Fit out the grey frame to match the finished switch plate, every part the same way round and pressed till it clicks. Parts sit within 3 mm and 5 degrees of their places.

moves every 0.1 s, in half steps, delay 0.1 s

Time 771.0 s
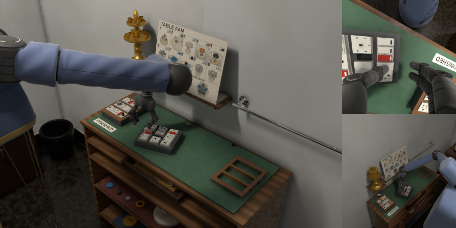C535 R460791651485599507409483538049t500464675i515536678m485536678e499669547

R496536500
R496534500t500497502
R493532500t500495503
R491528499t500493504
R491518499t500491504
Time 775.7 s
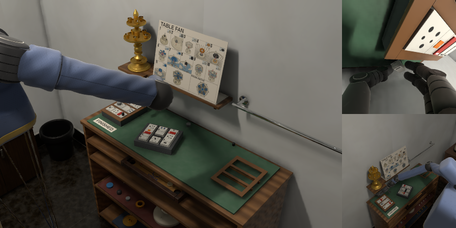C535 R464801726490570570411462525027t500474676i515524678m485524678e483696565

Rt500505500
Rt500505500i500496500m500495500
Rt500505500i500496500m500495500
Rt500505500i500496500m500496500
Rt500502500i500499500m500499500
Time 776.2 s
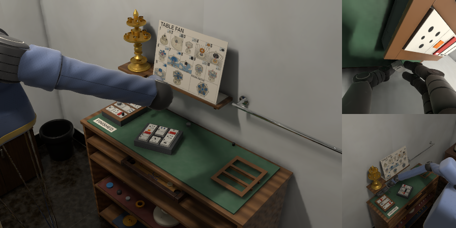C535 R463801726490570570411462525016t500480677i515520678m485518678e482696565

Rt500506498i500495498m500497499
Rt500511495i500491496m500494497
Rt500512495i500489496m500492497
Rt500512495i500487495m500492497
Ri500486495
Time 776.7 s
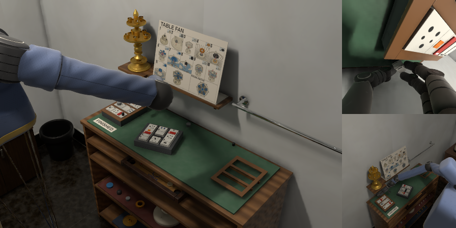C535 R464801726490570570411462525011t500483675i515520678m485513676e482696565

hold
R499496497t500506498i500489497m500498500
R501488487
R506476471
R514462450t500507497m500498499
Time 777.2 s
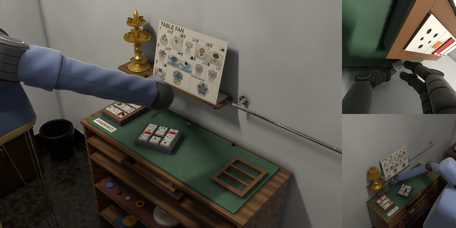C535 R464799724490570570411462525011t500483676i515520678m485512676e483695563

R522452434t500508497i500488496e536468438
R522448427t500509497m500497499
R517448426t500510496i500487495m500496498
R505452423t500512496i500486495m500495498
R490460421
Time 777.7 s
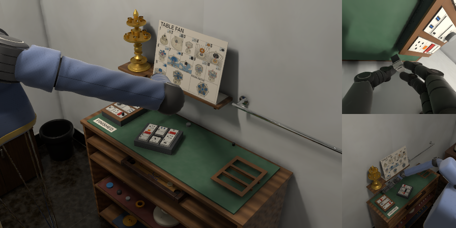C535 R470785703491570570411462526011t500483676i515520678m485512676e494686541

R466476422e517484431
R447488425e510492438
R440494430e504502444
R438498429t500509496i500487495m500496498e501504444
R436500428t500510496i500486495m500495498e501504444
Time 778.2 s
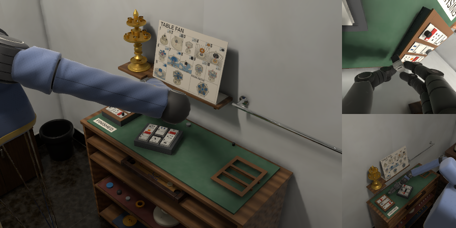C535 R457782682491571570411462526010t500483676i515520678m485512676e497684523

R435498429t500509497i500487496m500496499e499506445
R435498429t500510496i500486495m500495498e498504447
R436498428t500507497i500489496m500498499e498502447
R436498428e495504447
R438496429t500508497i500488496m500497499e493506446
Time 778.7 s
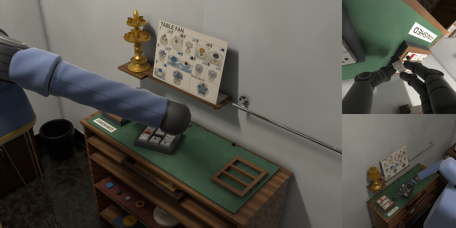C535 R440782662491571570411462526011t500483676i515520678m485512676e496685508

R438496429t500507497i500489496m500498499e493504446
R438500429e492506448
R437504431t500508497i500488496m500497499e491508450
R440510442t500509497e489512460
R450528490
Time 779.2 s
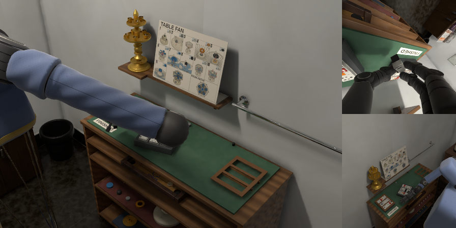C535 R424783643490571570411462526011t500483676i515520678m485512676e494688496

R463546541i500487495m500496498
R471554569t500508497i500488496m500497499
R476550572
R480540563t500510496i500487495m500496498e485534562
R484530549t500511496i500486495m500495498e490524550
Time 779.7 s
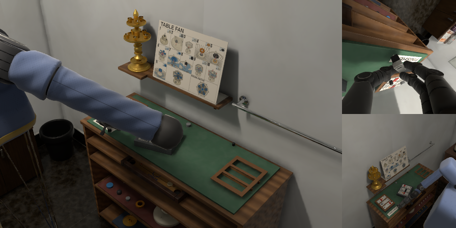C535 R417796657490571570411462525011t500483676i515520678m485512676e490699509

R489520533
R492514521t500510496i500487495m500496498
R494504510t500508497i500488496m500497499
Rt500507498m500498499
hold
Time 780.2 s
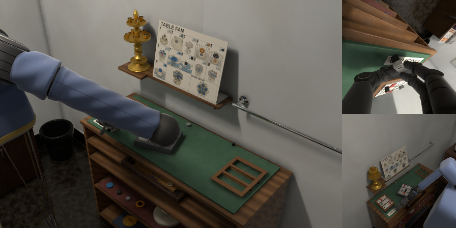C535 R415801664490570570411462525011t500483676i515520678m485512676e488704519

hold
Rt500504498i500494498m500499499
Rt500501500i500501500m500501500
Rt500499500i500502500m500502500
Rt500498500i500503500m500503500
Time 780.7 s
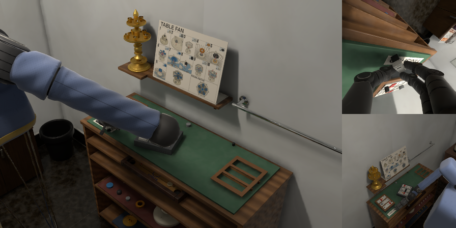C535 R415801664490570570411462525013t500481677i515521678m485513676e488704519

Rt500496499i500503499m500504500
Rt500492500i500507500m500510501
Rt500493500i500504500m500510501
Ri500502500m500508501
hold
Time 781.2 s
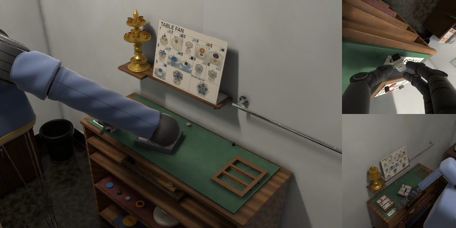C535 R415801664490570570411462525028t500474677i515527678m485523677e488704519

Rm500502501
R499494494
R500484488
R502474478
R502468471
R501470472
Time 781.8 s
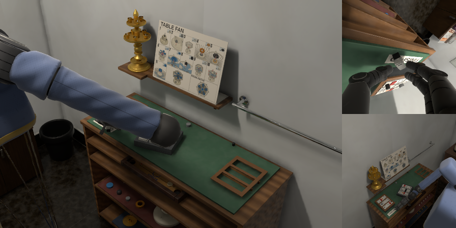C535 R416797660490571570411462525031t500473677i515526678m485526678e489701514

R501478479
R500486488
hold
hold
hold
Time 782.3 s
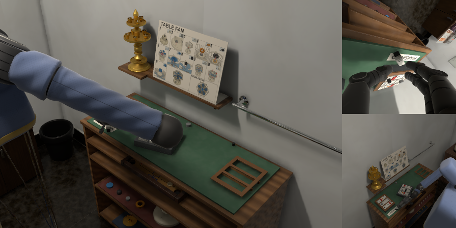C535 R416793657490570570411462525031t500473677i515526678m485526678e490699511

hold
hold
hold
R498500499
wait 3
R498492496497494493500t500492500i500508500m500509500
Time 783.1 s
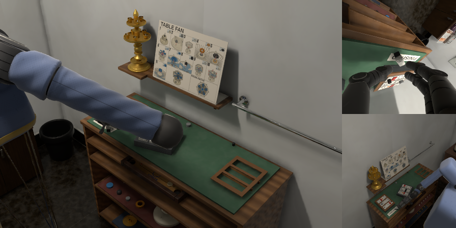C535 R416793656490570570411462525031t500473677i515526678m485526678e490699511

R498488492493484484500t500484500i500516500m500516500
R498484492487468471500m500515500e522456540
R498482496481454458500i500509500e527442571
R495480504477440450500e526434603
R493484507472432450500e521430626
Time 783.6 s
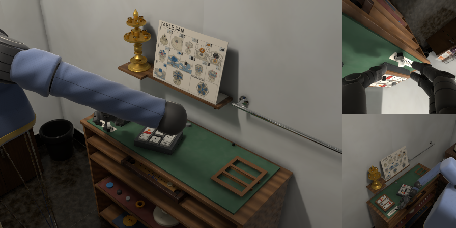C535 R416790655491579560401488501061t500457677i515541678m485541678e494691519

R494486513471428452500e511426641
R495490516471426456500e498426647
R494492517468422461500
R493494519467420466500
R495494520468420471500
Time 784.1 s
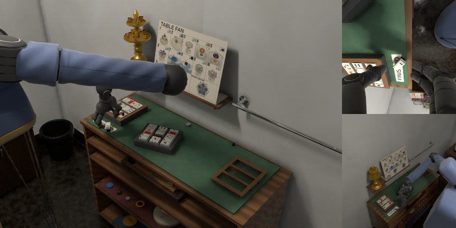C535 R415789658495595530432518429062t500457677i515542678m485542678e494670562

R493496519468420476500e460440633
R493498519469424481500e455446623
R493500519471432487500
R493500515476446492500
R493502512482458496500
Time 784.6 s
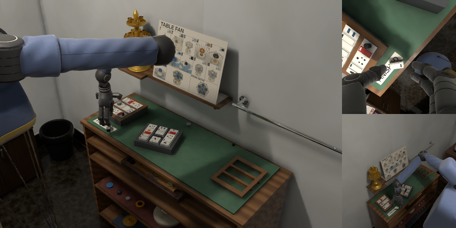C535 R414789663499600502493502400062t500457677i515542678m485542678e483658591

R495506509489474498500
R496508507496490500500
R496506502498496499500
R497502501
R497500501
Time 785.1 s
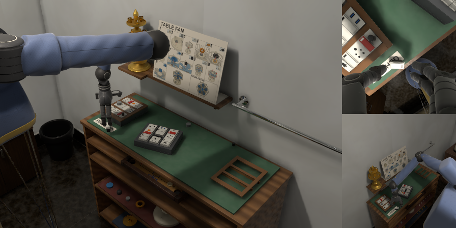C535 R413791664500600497506497400062t500457677i515542678m485542678e480657596

hold
hold
hold
R493508503t500501500i500499500m500499500
R492520505t500505499i500497499m500496499
R494530506t500503500i500497500m500496500
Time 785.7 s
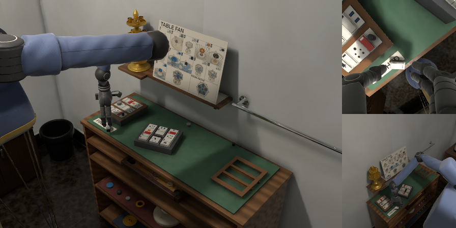C535 R413794665500600497506497400060t500458676i515541678m485541678e479659597

R494534506t500503500i500497500m500497500
R494528501t500508499i500493500m500494499
R496516500t500502500i500499500m500498500
R498506499t500507499i500495499m500494499
R498500499t500497501i500501501m500502501
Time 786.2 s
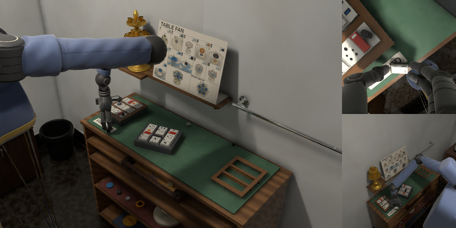C535 R412800665500600497506497400048t500465676i515536678m485535678e477664598

Ri500501501
hold
Rt500504500i500495500m500495500
Rt500507500i500493500m500493500
Rt500505499i500496499m500496499
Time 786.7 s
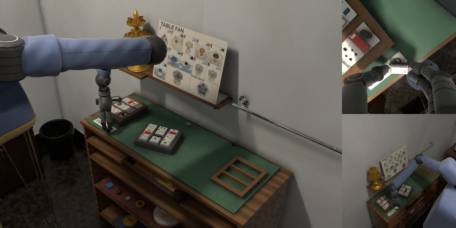C535 R412800665500600497506497400048t500464677i515534678m485535678e477664598

Rt500503500i500497500m500497500
Rt500503499i500497499m500497499
Rt500510497i500492498m500492498
Rt500516495i500487497m500487497
Rt500518494i500486496m500486496
Rt500517495
hold
R497494501m500487497
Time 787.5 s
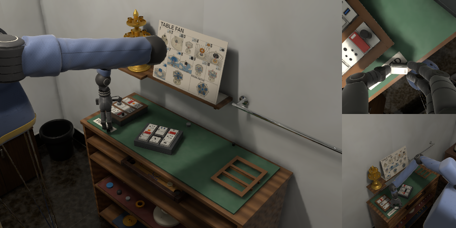C535 R412800665500600497506497400038t500469676i515530678m485530678e477664598

R497478501
R501460498500504500500
R521438489500520500500e526462476
R544424478501540498500
R575442466501564498500
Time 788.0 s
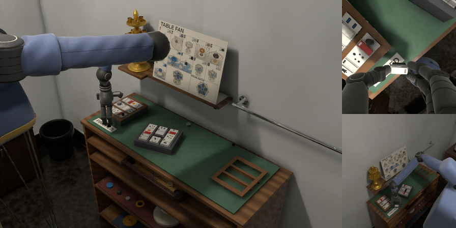C535 R418788663500600498491498400038t500469676i515530678m485530678e483656592

R595470457500584500500
R598490455500594500500
R592498458498594499500e540512409
R587500462498594499500e533510417
R587498462499596497500e530512413
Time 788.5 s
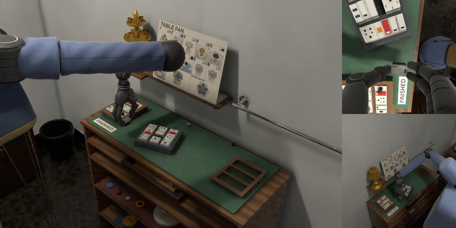C535 R444784652498600499418498443038t500469676i515530678m485530678e495657567

R588496460501594498500e527510415
R592498458500592500500
R595498457500586500500
R589498459498576499500
R578500466498556499500
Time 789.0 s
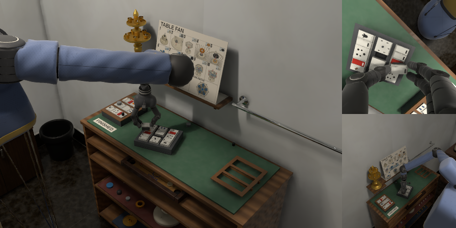C535 R468784641498600501401497516038t500469676i515530678m485530678e501659548

R558504475500534500500
R539506482500518500500
R519508488e502500489
R508506495
hold
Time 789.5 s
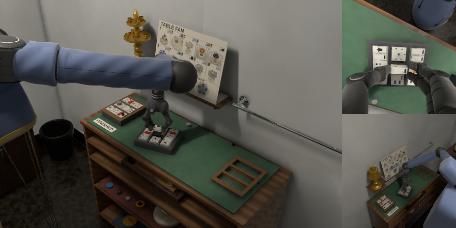C535 R480787636497600501408497539038t500469676i515530678m485530678e503660537

R497496501501500498500
hold
hold
R497498501
hold
hold
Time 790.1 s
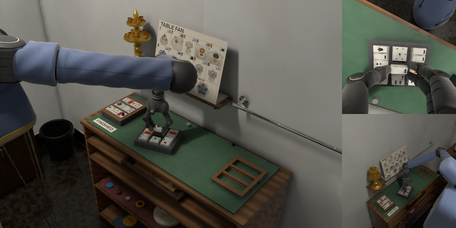C535 R481787636498600501408497539038t500469676i515530678m485530678e503660537

R496496502
hold
hold
hold
R496508500
R496518500
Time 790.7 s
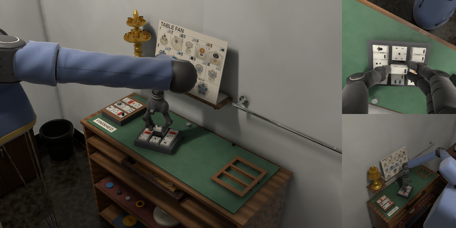C535 R480787636498600501408497539038t500469676i515530678m485530678e503660537

R496520500
R496518500502500501500
R496514500
R498510499
hold
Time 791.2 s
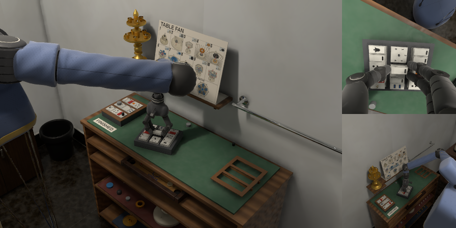C535 R480792636497600502408496539038t500469676i515529677m485530678e502663538

hold
hold
R497488501
R497474501
R497468501
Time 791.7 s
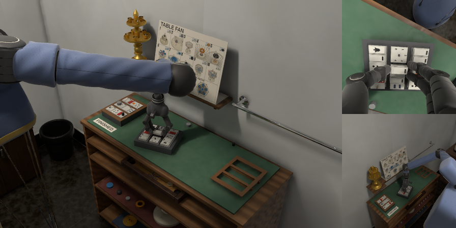C535 R480792636497600502408496539038t500469676i515529677m485530678e502663537

R497470498
R497482498
hold
hold
R497500501
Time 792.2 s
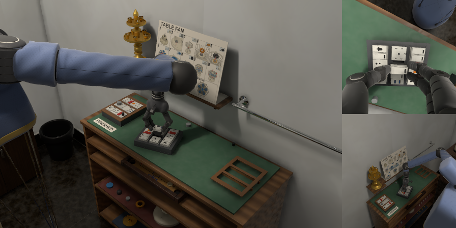C535 R480787636497600502408496539038t500469676i515529677m485530678e503661536

hold
hold
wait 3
R497496498
hold
hold
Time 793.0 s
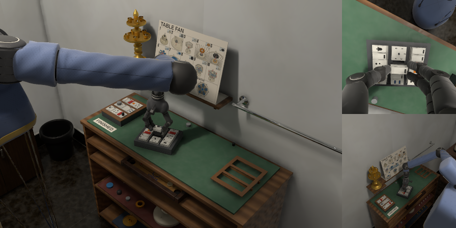C535 R480787636497600502408497539038t500469676i515529677m485530678e503661536

R497496501
hold
R497498501
R498506499
R498516499
R498520499
R497518498
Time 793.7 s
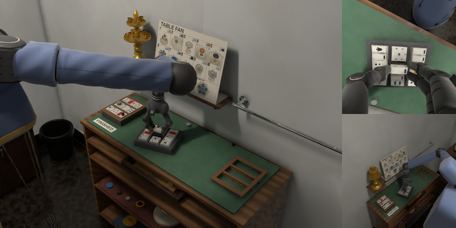C535 R480789636497600502408496539038t500469676i515529677m485530678e502662537

R497512498e498504503
R497508501501498498500
hold
hold
hold
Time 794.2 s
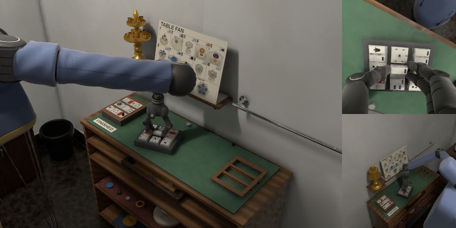C535 R480793636497600502408497538038t500469676i515529677m485530678e502663537

Rt500509498i500494499m500493498
Rt500499500i500499500m500499500
Rt500499500i500501500m500502500
Rt500498500i500503500m500503500
Rt500497500i500504500m500504500
Ri500504500m500504500
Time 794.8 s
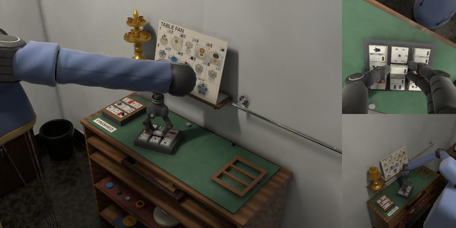C535 R480793636497600502408497538043t500466676i515532678m485532678e502663537

hold
Rt500498500i500502500m500502500
hold
Ri500501500
R498486499t500499500i500501500
R496464500499500502500
